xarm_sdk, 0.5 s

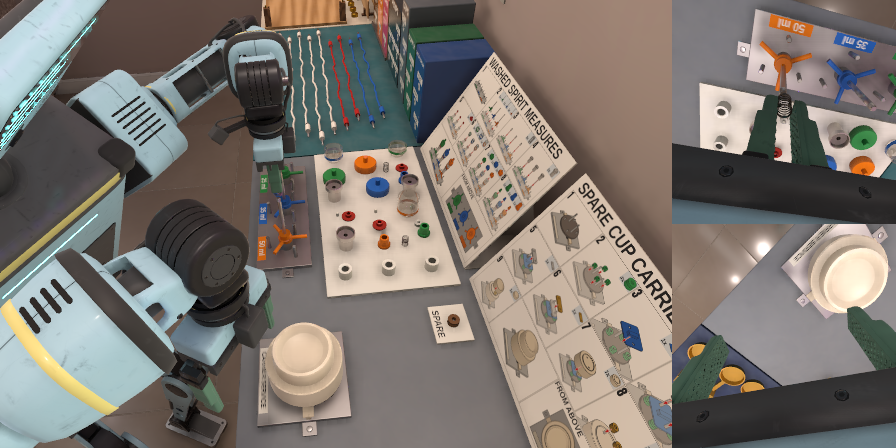R 497 -22 237, 0 0 -100, 0 100 0, 110. L 335 339 185, -1 0 -100, -50 87 0, 14. Base. Camera 737 -219 755, -31 63 -71, 91 41 -4
right.set_servo_cartesian([496.5, -22.1, 237.1, 180.0, 0.0, 180.0])
right.set_gripper_position(850)
left.set_servo_cartesian([335.1, 338.7, 184.6, 179.8, -0.3, -150.3])
left.set_gripper_position(105)
base.move(0.0, 0.0, 0.0)

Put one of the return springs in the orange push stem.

right.set_servo_cartesian([496.7, -22.0, 237.1, 180.0, 0.0, 180.0])
left.set_servo_cartesian([335.2, 338.1, 175.5, 179.9, -0.5, -150.3])
left.set_gripper_position(70)
